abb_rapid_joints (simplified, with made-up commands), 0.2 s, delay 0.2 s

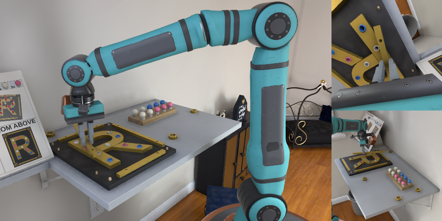R joints -34 1 108 -1 72 62, 548 329 61, 1 -1 -100, 47 88 -1, 13. Camera -68 849 437, 50 -80 -33, -85 -53 1
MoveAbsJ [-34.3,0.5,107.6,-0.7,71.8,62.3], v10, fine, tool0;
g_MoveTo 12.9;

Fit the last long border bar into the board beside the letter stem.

MoveAbsJ [-41.7,0.4,108.6,-0.1,70.7,51.1], v150, fine, tool0;
g_MoveTo 0.0;
